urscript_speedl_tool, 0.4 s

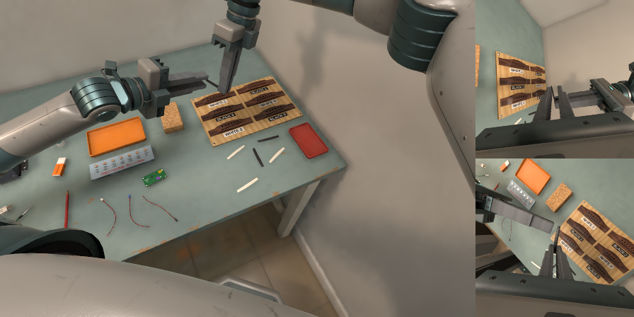R -34 446 515, -24 95 -18, 52 28 81, 7. L -95 434 527, 69 34 64, 29 -94 18, 16. Camera 634, 0 84 55, 100 0 0

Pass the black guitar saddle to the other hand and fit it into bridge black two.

speedl(in_tool([0.003, 0.006, -0.014, 0.01, 0.01, 0.08]), a=5) # right
rq_move(255) # right
speedl(in_tool([-0.001, 0.003, 0.015, -0.02, 0.03, -0.01]), a=5) # left
rq_move(224) # left
